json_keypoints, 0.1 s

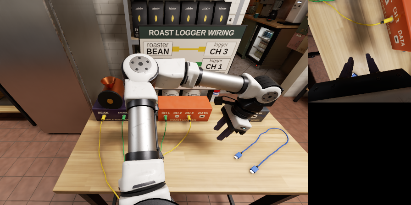R 591 -245 87, 1 27 -96, 100 -5 0, 38. Base. Camera 255 3 527, 76 3 -65, 4 -100 0
{"arm": {"points": [589.1, -276.6, 202.5, 561.7, -243.2, 86.9, 619.3, -245.9, 86.8]}, "base": [0.0, 0.0, 0.000]}

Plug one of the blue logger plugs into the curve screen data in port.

{"arm": {"points": [577.6, -312.6, 197.8, 542.7, -288.4, 81.9, 599.0, -276.1, 81.8]}}
